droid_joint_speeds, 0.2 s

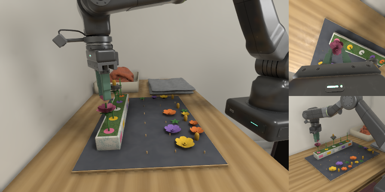R joints -14 54 46 0 80 -9, 723 93 176, 0 0 -100, 38 -92 0, 30. Torso joints 441. Camera 673 522 309, -14 -94 -33, -99 16 -3

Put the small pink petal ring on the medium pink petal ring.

[0.00, 0.00, 0.03, 0.00, -0.03, 0.00, 0.73, 0.000]
